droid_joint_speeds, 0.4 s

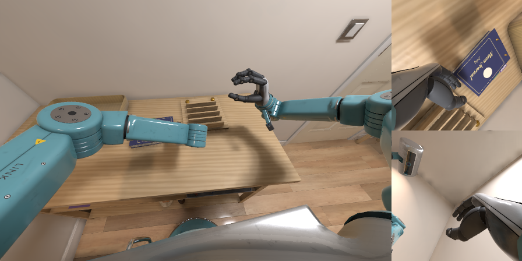R joints 89 56 -119 84 -128 -92 -138, 468 -205 308, 11 99 9, 1 -9 100, 31, tips 15 24 125, 21 70 125, 4 70 126. L joints 87 -4 -112 86 -137 85 98, 538 -10 82, 97 7 -24, 25 -23 94, 28, tips 16 -28 124, 21 -67 124, 4 -74 125. Torso joints 298. Base. Head -11 52. Camera 146 -15 547, 61 -12 -79, -20 -98 0

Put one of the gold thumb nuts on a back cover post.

[0.00, 0.00, 0.00, 0.01, 0.00, 0.00, 0.00, 0.67, 0.000, 0.000, 0.000, 0.000, 0.000, 0.000, 0.000, 0.000, 0.000, 0.24, 0.17, 0.20, 0.47, 0.18, 0.29, 0.02, 0.73, 0.001, 0.002, 0.002, 0.000, -0.002, 0.002, 0.000, 0.011, 0.000, -0.001, 0.000, 0.000, 0.000, 0.00, 0.00]
